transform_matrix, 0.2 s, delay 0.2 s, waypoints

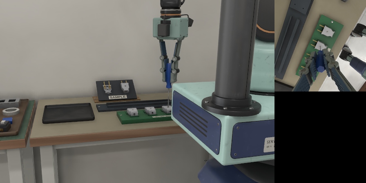R 421 49 986, 1 -2 -100, -77 -64 1, 16. Base. Camera -486 393 1179, 94 -24 -25, -25 -97 1
matrix: 0.637 -0.771 0.006 0.421 -0.771 -0.637 -0.021 0.049 0.020 0.009 -1.000 0.986; gripper: 0.016
base: 0.000 0.000 0.000

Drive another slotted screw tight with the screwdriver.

matrix: 0.067 -0.998 -0.008 0.420 -0.998 -0.067 -0.020 0.048 0.020 0.009 -1.000 0.990; gripper: 0.000
